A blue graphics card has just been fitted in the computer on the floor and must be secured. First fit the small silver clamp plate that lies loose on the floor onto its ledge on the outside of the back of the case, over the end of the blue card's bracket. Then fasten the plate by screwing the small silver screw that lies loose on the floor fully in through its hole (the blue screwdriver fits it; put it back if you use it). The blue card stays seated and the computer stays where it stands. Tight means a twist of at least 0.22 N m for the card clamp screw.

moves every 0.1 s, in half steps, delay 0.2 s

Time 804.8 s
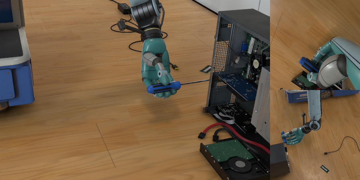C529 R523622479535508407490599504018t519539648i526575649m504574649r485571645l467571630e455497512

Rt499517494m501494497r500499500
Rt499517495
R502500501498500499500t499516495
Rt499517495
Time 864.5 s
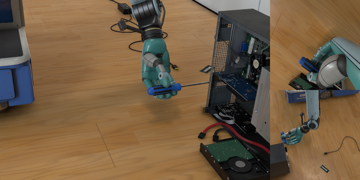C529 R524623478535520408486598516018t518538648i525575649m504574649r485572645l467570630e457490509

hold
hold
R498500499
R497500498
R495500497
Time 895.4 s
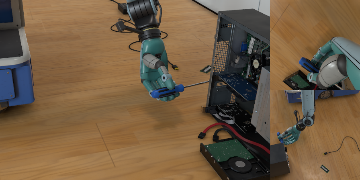C529 R525622473547523414482597516018t518538648i525575649m504574649r486572645l467570630e457484505

R500500500
hold
R504500500
R506500501
hold
R503500502498500499500t500513496
R503500502490500494500
R503502502481500488500
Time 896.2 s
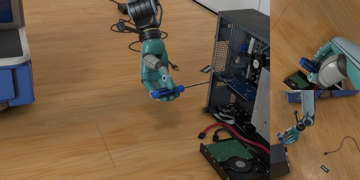C529 R526622473547523414482597516018t518538648i525575649m504574649r486572645l467570630e457485505

R502504504473500486500
R501506503472500485500
R501504503478500486500
R501502503
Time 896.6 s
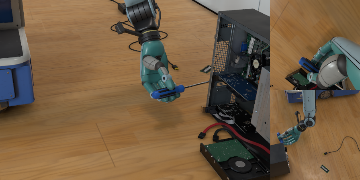C529 R526622473547513413487599507018t518538648i525575649m504574649r486572645l467570630e454493507

hold
R502498501498498499500
R502498501
hold
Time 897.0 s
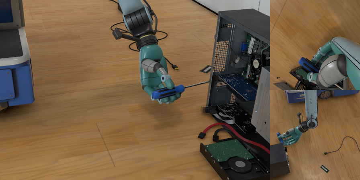C529 R526622473547504412491600499018t518538648i525575649m504574649r486572645l467570630e452497507

hold
R500500500
R497500498
R498500496500496500500e491500495
R498500492500494500500
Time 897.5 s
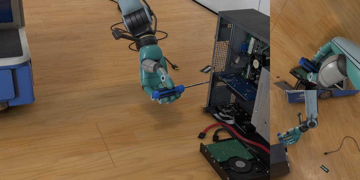C529 R526622473548504412491600499018t518538648i525575649m504574649r486572645l467570630e452497507

R500500493500494500500
hold
Rt500514496i500491497
hold
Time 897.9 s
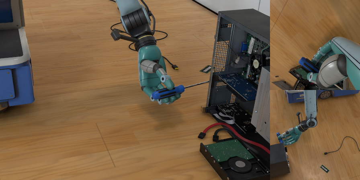C529 R526622472550504414491600499018t518538648i525575649m504574649r486572645l467570630e451497507

hold
R503500499
R504500500t500515496
R507500500m501494498
R504498500502500501500
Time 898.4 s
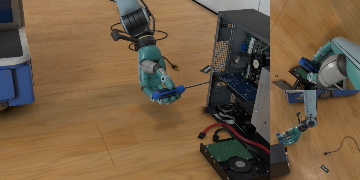C529 R526622472551504414491600499018t518538648i526575649m504574649r486572645l467570630e451497506

R504496500509500505500
R502492501517498510500
R503490499527500514500
R503490499528500515500
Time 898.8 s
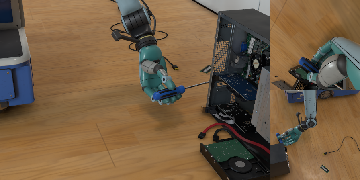C529 R526622472550506414490599501018t518538648i526575649m505574649r486572645l467570630e452495506

R503492499523500512500t500514496i499492498m500495498
Rt500513496
hold
hold
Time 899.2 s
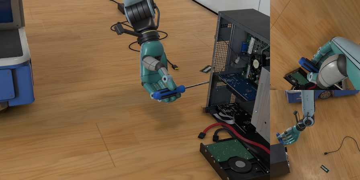C529 R526622472550521416483598513018t519538648i526575649m505574649r486572645l467570630e456485504

hold
R503498502
hold
R499498502
R496500500
R496500500500500500500
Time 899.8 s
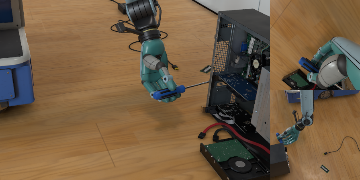C529 R526622472550523416481597515018t519538648i525575649m505574649r486572645l467570630e457485503

hold
hold
hold
hold
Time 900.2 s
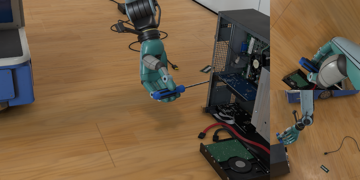C529 R526622472550523416482597515018t518538648i525575649m505574649r486572645l467570630e457485503

R503498502
R505498503
hold
R503500502498500499500
R503502502491500495500
R503504502481500488500
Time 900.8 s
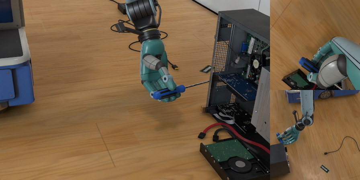C529 R526622472550523416481597515018t519538648i525575649m505574649r486572645l467570630e457485504

R502506501474500484500
R501506503473500483500
R501504503478500486500
hold
